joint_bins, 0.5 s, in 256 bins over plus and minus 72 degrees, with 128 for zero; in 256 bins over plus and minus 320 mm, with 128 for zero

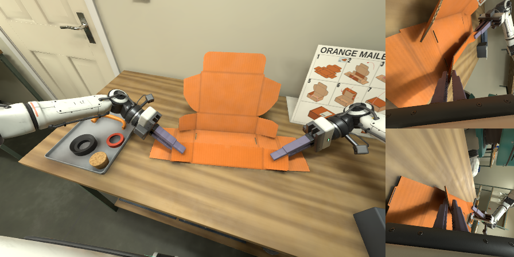R joints 66 44 -81 52 -44 95 -21, 460 -220 840, -35 78 -52, -19 48 86, 11. L joints 71 46 -94 78 -35 66 -9, 440 100 840, -26 -82 -51, -13 -50 86, 11. Torso joints 331. Base. Head 9 49. Camera 144 12 1298, 65 10 -75, 15 -99 0

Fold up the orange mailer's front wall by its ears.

122 143 135 151 129 113 113 0 124 140 133 146 123 114 112 0 128 128 128 128 128 128
